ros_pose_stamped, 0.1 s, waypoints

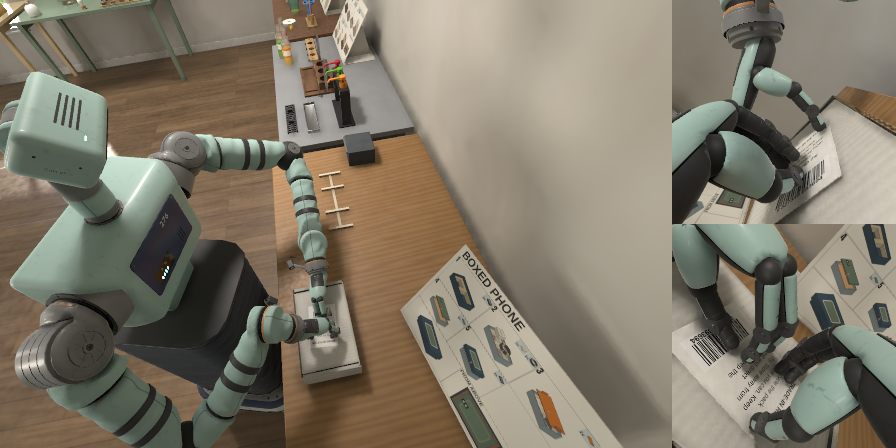R 410 -80 864, 1 1 -100, 96 28 2, 41, tips 13 13 104, 17 66 106, 4 66 105. L 404 -28 865, 16 -55 -82, -22 79 -57, 5, tips 13 -34 102, 18 -52 106, 3 -52 105. Base. Camera 550 -334 1692, -13 59 -79, 99 10 -9
right_pose: {position: {x: 0.4105, y: -0.0801, z: 0.8645}, orientation: {x: 0.602, y: 0.799, z: 0.007, w: 0.004}}
right_gripper: {position: 0.0405}
right_thumb: {thumb_x: 0.0127, thumb_y: 0.0130, thumb_z: 0.1044}
right_index: {index_x: 0.0172, index_y: 0.0661, index_z: 0.1056}
right_middle: {middle_x: 0.0039, middle_y: 0.0661, middle_z: 0.1053}
left_pose: {position: {x: 0.4042, y: -0.0281, z: 0.8646}, orientation: {x: -0.132, y: 0.945, z: -0.297, w: 0.042}}
left_gripper: {position: 0.0050}
left_thumb: {thumb_x: 0.0130, thumb_y: -0.0342, thumb_z: 0.1023}
left_index: {index_x: 0.0176, index_y: -0.0520, index_z: 0.1055}
left_middle: {middle_x: 0.0031, middle_y: -0.0517, middle_z: 0.1049}
base: {forward: 0.0000, left: 0.0000, turn_left: 0.000}

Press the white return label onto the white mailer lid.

right_pose: {position: {x: 0.4128, y: -0.0848, z: 0.8610}, orientation: {x: 0.607, y: 0.795, z: 0.000, w: -0.001}}
right_gripper: {position: 0.0400}
right_thumb: {thumb_x: 0.0128, thumb_y: 0.0134, thumb_z: 0.1045}
right_index: {index_x: 0.0179, index_y: 0.0659, index_z: 0.1056}
right_middle: {middle_x: 0.0030, middle_y: 0.0652, middle_z: 0.1053}
left_pose: {position: {x: 0.4039, y: -0.0240, z: 0.8612}, orientation: {x: -0.131, y: 0.943, z: -0.304, w: 0.041}}
left_gripper: {position: 0.0160}
left_thumb: {thumb_x: 0.0130, thumb_y: -0.0222, thumb_z: 0.1053}
left_index: {index_x: 0.0176, index_y: -0.0525, index_z: 0.1058}
left_middle: {middle_x: 0.0031, middle_y: -0.0512, middle_z: 0.1050}
base: {forward: 0.0001, left: -0.0002, turn_left: -0.001}
